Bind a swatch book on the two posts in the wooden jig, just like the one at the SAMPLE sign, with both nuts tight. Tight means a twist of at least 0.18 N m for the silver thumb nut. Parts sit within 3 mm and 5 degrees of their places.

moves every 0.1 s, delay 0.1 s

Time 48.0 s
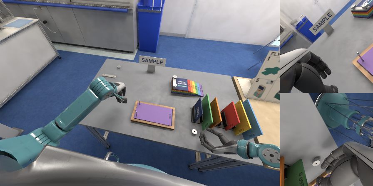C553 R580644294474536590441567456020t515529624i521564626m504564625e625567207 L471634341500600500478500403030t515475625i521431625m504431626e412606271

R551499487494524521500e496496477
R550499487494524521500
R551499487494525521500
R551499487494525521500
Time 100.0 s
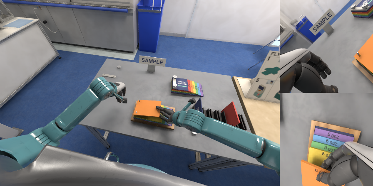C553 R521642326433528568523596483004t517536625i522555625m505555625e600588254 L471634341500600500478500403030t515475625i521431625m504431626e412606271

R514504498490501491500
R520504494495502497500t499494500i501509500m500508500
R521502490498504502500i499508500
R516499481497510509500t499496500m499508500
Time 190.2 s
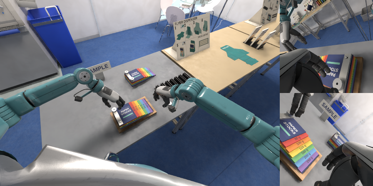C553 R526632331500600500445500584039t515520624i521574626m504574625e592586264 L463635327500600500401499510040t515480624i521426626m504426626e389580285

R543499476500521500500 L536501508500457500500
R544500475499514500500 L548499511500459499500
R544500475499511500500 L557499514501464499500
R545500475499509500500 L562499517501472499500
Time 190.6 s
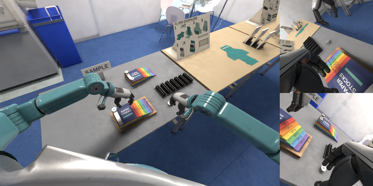C553 R544632320499600500471499596039t515520624i521574626m504574625e604588249 L479636331500600499411499454040t515481624i521426626m504426626e394587284

R545500475500508499500 L564500517501480500500
R544500475500508499500e528478465 L563500516501486500500
R542500476499507500500 L563500516501490500500
R538499478499506500500 L563500516500492500500
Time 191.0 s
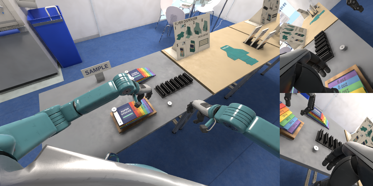C553 R563632310500600501483499599039t515520624i521574626m504574625e616581234 L505635338501600500427500431040t515481624i521426626m504426626e419597289

R535499480500506500500 L564500516500493501500
R528500484500505500500 L561501515501493501500
R520500489500503500500 L556503513501494500500
R512500493 L543510510501496500500e543482507
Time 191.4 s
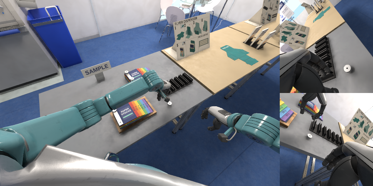C553 R576631302500600501490499600039t515520624i521574626m504574625e624571222 L531636345500600499435499424040t515481624i521426626m504426626e447595294

L526521506501498500500e524483508
L511527503501499500500e511489506
L503525501e504494503
L500518500e501497502
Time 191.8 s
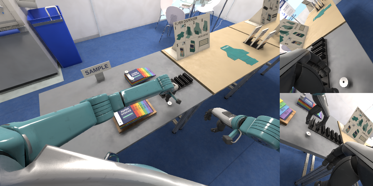C553 R578631301500600500491499600039t515520624i521574626m504574625e625568219 L541644347500600500438500422040t515481624i521426626m504426626e460589296

hold
hold
hold
hold
L505507498e506497500
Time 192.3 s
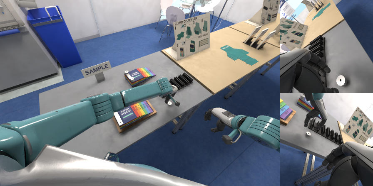C553 R578631301500600500491500600039t515520624i521574626m504574625e625569220 L541647347500600500438500422040t515481624i521426626m504426626e461588297

L509513497e511495500
L509517497e513494499
L505518499e511495499
L502517499e509495499
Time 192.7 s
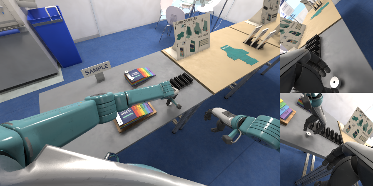C553 R578631301500600500491500600039t515520624i521574626m504574625e625569220 L544653346500600500438500422040t515481624i521426626m504426626e464586297

L500514500t500496500i500504500m500503500e507496499
L500508501t500491500i500509500m500509500e505497499
Lt500496500i500505500m500504500e502499500
Lt500494499i500504499m500502499
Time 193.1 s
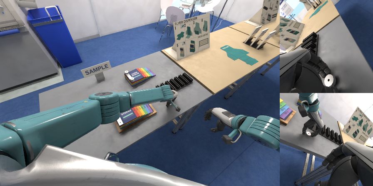C553 R578631301500600500491500600039t515520624i521574626m504574625e625569220 L544658346500600500438500422030t515476624i521431626m504431626e468585296

Lt500499500i500503500m500503500
Lt500497500i500505500m500505500
Lt500497500
Lt500496500i500504500m500504500
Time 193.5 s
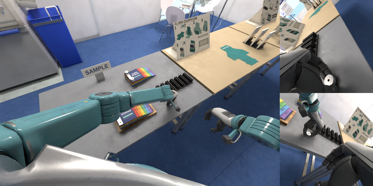C553 R578631301500600500491500600039t515520624i521574626m504574625e625569220 L544658346500600500438500422023t515473624i521435626m504435626e468585296

Lt500499500i500502500m500501500
Lt500495499i500504499m500502499
Lt501492498i500506498
Lt501491498m500503499
L500499500t501490498i500507498m500504499
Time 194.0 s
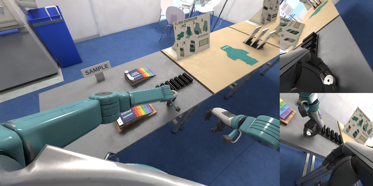C553 R578631301500600500491500600039t515520624i521574626m504574625e625569220 L544658346500600500438500422020t515472624i521437625m504436625e468585296

L500491500
L499482499500499500500i499507498e489492512
L494474497500498500500t501490497e479491517
L486469493500496500500e469495517
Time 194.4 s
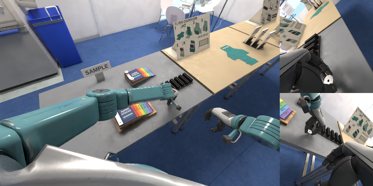C553 R578631301500600500491500600039t515520624i521574626m504574625e625569220 L544653346500600501438500421019t515471624i521438625m504437625e465583299

L470476484499491500500t501488497i499508498m500504499e457504512
R499499500 L455486477499487500500t501487496m500505498e449511505
R492500502500496500500 L447493473500484500500e447516496
R482500505500491500500 L445494472500484500500i500509497e450517490
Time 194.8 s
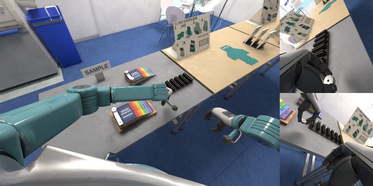C553 R578631301500600500490500600039t515520624i521574626m504574625e625568219 L529644339501600500450501413018t515471624i521438626m504437625e448584304

R469501509500485500500 L445494472499484501500e453514487
R457501512500479500500 L445495473499483501500e456510487
R448501514500473500500 L445495473499483501500e458507486
R443502515500471500500 L445495472499484501500e459505484
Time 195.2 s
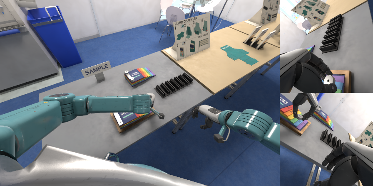C553 R563632305500600500466500594039t515520624i521574626m504574625e622574227 L506641327501600501472501404018t515471624i521438625m504437625e428590299

R441501516500470500500 L445494472500484501500e460503482
R441501516500470500500 L446495473500484501500e461501481
R446501515500472500500 L450496475499485501500e465499481
R453501512500476500500 L457496478499487501500e470497483
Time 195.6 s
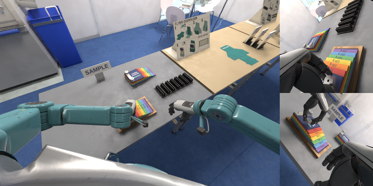C553 R539632312500600500429500570039t515520624i521574626m504574625e612581245 L484639316501600501495501400018t515471624i521438625m504437625e410591292

R466500509500482500500 L468497483500490501500e478497487
R478500506500489501500 L479498489500493501500
R490500503500495501500 L490499495
R497500501
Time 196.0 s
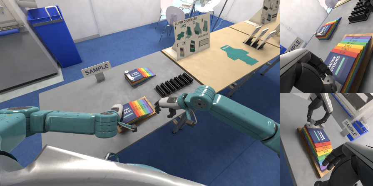C553 R526633315500600500415500552039t515520624i521574626m504574625e602583258 L472637309500600500508500400018t515471624i521438625m504437625e400590286

hold
L500500500
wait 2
L500501500
L500503500
L500505499
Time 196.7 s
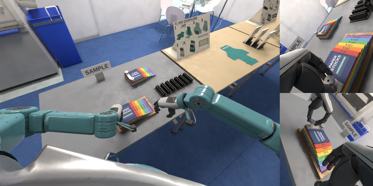C553 R525633315500600500414500552039t515520624i521574626m504574625e602583258 L471637309500600500508500400018t515471624i521438625m504437625e400590286

L500505499
L500505500
L500505500
L500505500
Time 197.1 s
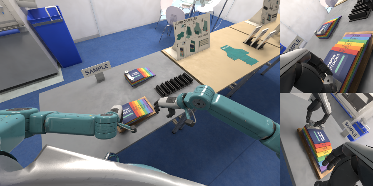C553 R525633315500600500415500552039t515520624i521574626m504574625e602583258 L471639309500600500508500400018t515471624i521438625m504437625e400591285

L500504500
L500503500
hold
hold
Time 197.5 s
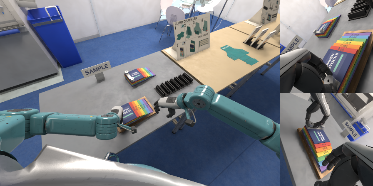C553 R525633315500600500415500552039t515520624i521574626m504574625e602583258 L471641309500600500508500400018t515471624i521438625m504437625e400591284

L500501500500512500500t500485496i499509497m501505498
L500501500500526500500t500483495i499511496m501506497
L499500500500543500500t500482495e466464503
L499501499499554500500m500506498
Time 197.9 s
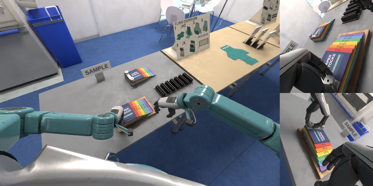C553 R525633315500600500415500552039t515520624i521574626m504574625e602583258 L471641309500600500490500400018t515471624i521439625m504438625e395587285

L499500499499558500500
L498501499499557499500
L498500500499550499500e491464513
L499500501500541499500
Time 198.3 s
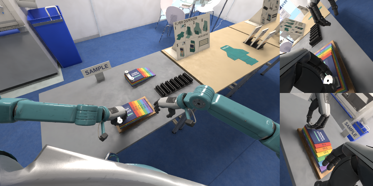C553 R525633315500600500415500552039t515520624i521574626m504574625e602583258 L471641309499600500421499438018t515470624i521439625m504437625e383570287

L499500501500536499500
L499500501499534499500
L499500501499532500500
L499500502500531500500t501484495
